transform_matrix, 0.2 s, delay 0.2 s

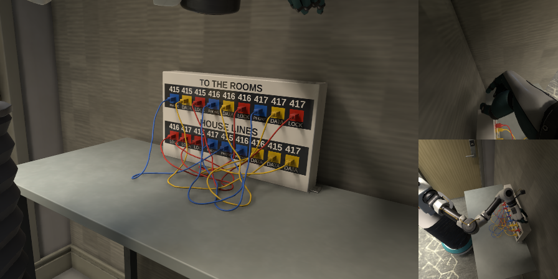R 329 -761 1315, 43 -58 -69, -82 -57 -4, 14, tips 15 26 124, 15 68 125, 7 43 74, -10 40 66, -21 39 59. Base. Camera -527 -507 1219, 97 -2 -26, -2 -100 3
matrix: 0.371 -0.822 0.431 0.329 -0.587 -0.568 -0.578 -0.761 0.720 -0.038 -0.693 1.315; gripper: 0.014; thumb: 0.015 0.026 0.124; index: 0.015 0.068 0.125; middle: 0.007 0.043 0.074; ring: -0.010 0.040 0.066; little: -0.021 0.039 0.059
base: 0.000 0.000 0.000

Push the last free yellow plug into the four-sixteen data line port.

matrix: 0.263 -0.766 0.587 0.307 -0.588 -0.610 -0.532 -0.808 0.765 -0.205 -0.610 1.403; thumb: 0.015 0.025 0.124
